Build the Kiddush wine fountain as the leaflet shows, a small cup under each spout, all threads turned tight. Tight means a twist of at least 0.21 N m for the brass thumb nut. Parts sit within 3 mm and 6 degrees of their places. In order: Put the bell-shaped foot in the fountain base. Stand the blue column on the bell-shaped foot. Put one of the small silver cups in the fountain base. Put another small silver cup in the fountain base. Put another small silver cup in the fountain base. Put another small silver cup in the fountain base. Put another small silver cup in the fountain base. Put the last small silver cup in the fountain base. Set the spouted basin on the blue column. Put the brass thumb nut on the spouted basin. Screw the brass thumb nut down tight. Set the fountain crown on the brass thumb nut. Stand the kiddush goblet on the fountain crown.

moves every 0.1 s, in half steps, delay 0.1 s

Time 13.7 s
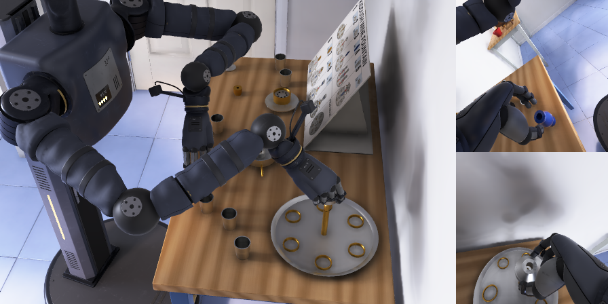C542 R549735467526593526571500429034t515511624i515575625m506545563r490543556l478541551e448713437 L470751510500600500501500600041t515481624i524425625m507425625r490460566l478461560e506711606

R504510495 L500532503t500495500i500505500m500505500
R502522497 L500532503t500495500i500505500m500505500
R502532501 L500520500t500496500i500505500m500505500
R500542500 L500510500t500496500i500505500m500505500
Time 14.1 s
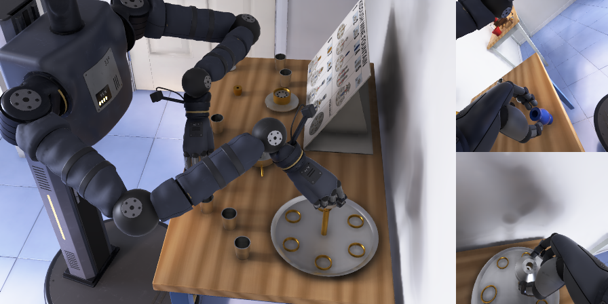C542 R549738466526593526571500429034t515511624i515575625m506545563r490543556l478541551e448714437 L470756510500600500501500600031t515476624i524430625m507430625r490460566l478461560e505714608

R500546500 Lt500496500i500505500m500505500
R498556499 Lt500496500i500506500m500505500
R500562500e489524502 L500500500t500498499i500502499m500501499
R500566500e489524502 Lt500492498i499503499m499503499r500500498l501500499
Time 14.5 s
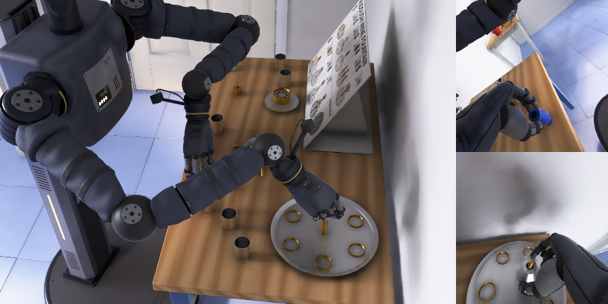C542 R549749466526593526571500429034t515511624i515575625m506545563r490543556l478541551e446719438 L470757510500600500501500600024t515474625i524435626m507435626r490460566l478461560e504714608

R500562500e489524505 Lt501486496i499505498m499505497r500500497l501500497
R499556502 Lt501485496i499507498m500506497r500500497
R499546502 Li499508498m500507498r500500497l501500497
R499534502 Lr500500497
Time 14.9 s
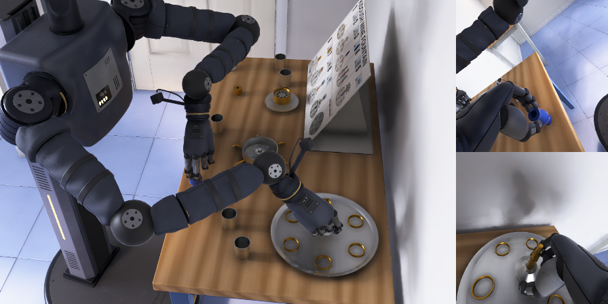C542 R549762466526593526571500429034t515511624i515575625m506545563r490543556l478541551e444724439 L470757510500600500501500600022t515472624i524435625m506435625r490460563l479461557e504714608

R500522500 Lr500500497l500500498
R498514499 Lr500500497l500500498
R498508499
R500502500 Lr500499497l500499498
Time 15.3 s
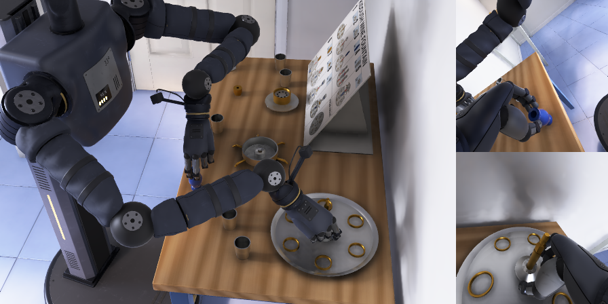C542 R549767466526593526571500429034t515511624i515575625m506545563r490543556l478541551e444727440 L470757510500600500501500600022t515472624i524435625m506436625r490460560l479461554e504714608

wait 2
Lr499499499l500499498
Rt501512499i501489498
R500500500t500504500i500496500
Rt500499500i500501500 Lr500498499
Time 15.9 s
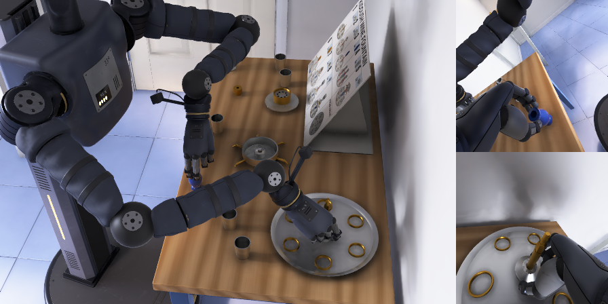C542 R549767467526593526571500429034t515511624i514575625m506545563r490543556l478541551e444727441 L470757510500600500501500600022t515472624i524435625m506436625r490459557l478459551e504714608

R500500500500498500500t500498500i500502500
R498496499t500497500i500503500
R498480499t500496500i500504500
R496462499497496500500t500494500i500510500m500499505r500498504l500499502
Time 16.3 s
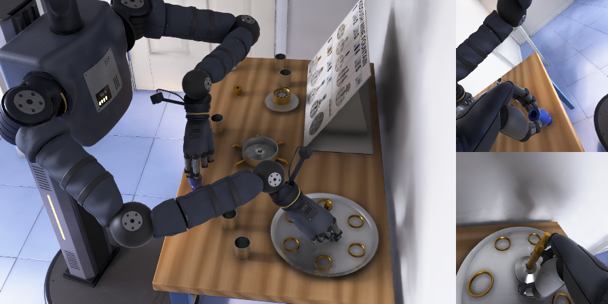C542 R549767466526593527571500430038t515508624i514579625m506545563r490543556l478541551e444727440 L470757510500600500501500600022t515472624i524435625m506436625r490457556l478459551e504714608

R479448495493488503500t500498500i501508500m500498507r500499504l500498505
R455446490489478505500m500498507r500498507l500499504
R431448482485466507500m500500506e457470434
R415456478483458507500m500501504r500499505l501500502e442468426 L498496499
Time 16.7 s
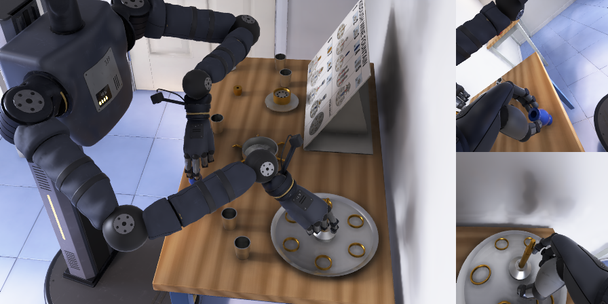C542 R543756465521595524579497439045t515505624i515587625m506542570r490541562l478540556e441723435 L470757510500600500501500600022t515472624i524435625m506436625r490457556l478459551e504714608

R406466476481454509500m500501503r500500502 L502478497500498500500
R403474477480452510500r500500502l500500502 L510456493500494500500
R402482478479452509500l500500502 L533440482500486500500
R400490477479454509500 L560430469501478498500
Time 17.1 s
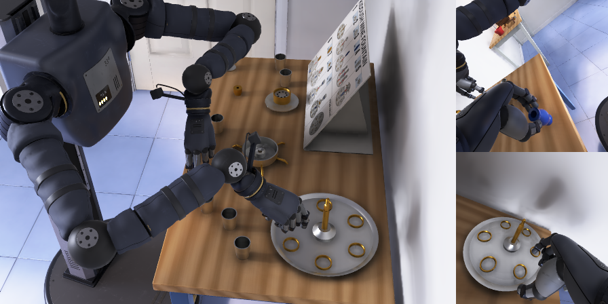C542 R523749460509599514595496468045t515505624i515587625m506543574r490540566l478540558e428717420 L472751509500600500498500600022t515472624i524435625m506436625r490457556l478459551e505712607

R405502478481458509500 L583430457501470498500e516452467
R414512479484464508500l500499501 L598436447500464500500e514456461
R436522486490474507500 L604442442500460500500e512460452
R461526492494482505500 L606446443500460500500e509466447
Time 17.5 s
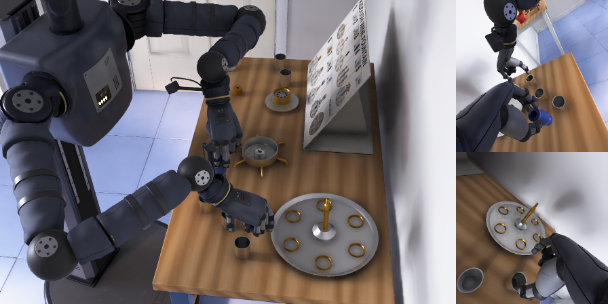C542 R503750455502600502600498496045t515505624i515587625m506543574r490540566l478539559e412713411 L490737499500600500475500597022t515472624i524435625m506436625r490457556l478459551e509703600

R482518497 L608452443498458499500e507466446
R496506499 L610456441498456499500
R502500501499500502500 L610460441501458498500
R502498501 L611462439501458498500
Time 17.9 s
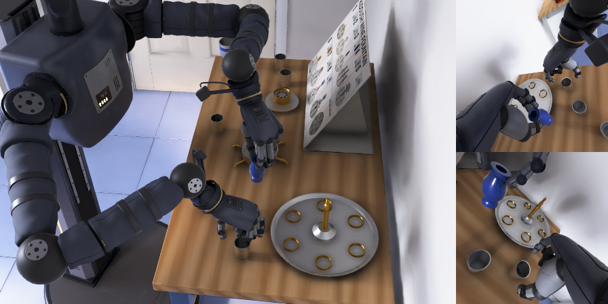C542 R500753454500600500600500502045t515505624i515587625m506543574r490540566l478539560e408713409 L513727487499600500446499584022t515472624i524435625m506436625r490457556l478459551e510696588

L613468439500460497500
L612474441500462497500
L604482445500466497500e479470413
L590494451500472497500e476476418
